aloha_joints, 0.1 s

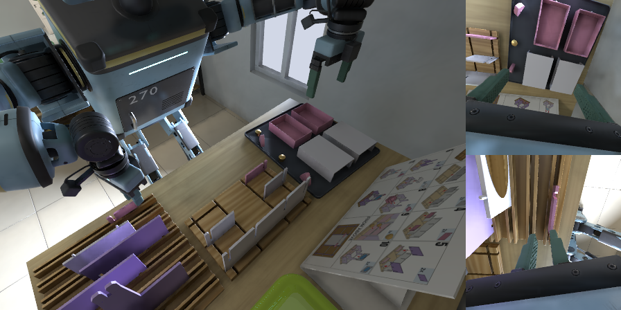R joints 143 57 -118 142 -90 76 154, 335 -229 838, -2 0 -100, -95 -31 2, 22. L joints 143 55 -93 104 -75 100 -136, 495 292 999, 0 0 -100, 10 99 0, 110. Torso joints 335. Base. Camera 746 -237 1322, -53 43 -73, 66 75 -4
[2.489, 0.952, -1.621, 1.808, -1.305, 1.753, -2.367, 1.00, 2.491, 1.003, -2.054, 2.480, -1.566, 1.319, 2.681, 0.20, 0.335, 0.000, 0.000, 0.000]

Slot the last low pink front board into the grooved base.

[2.484, 0.952, -1.623, 1.808, -1.308, 1.750, -2.368, 1.00, 2.495, 1.109, -2.076, 2.506, -1.586, 1.352, 2.843, 0.20, 0.337, 0.000, 0.000, 0.000]
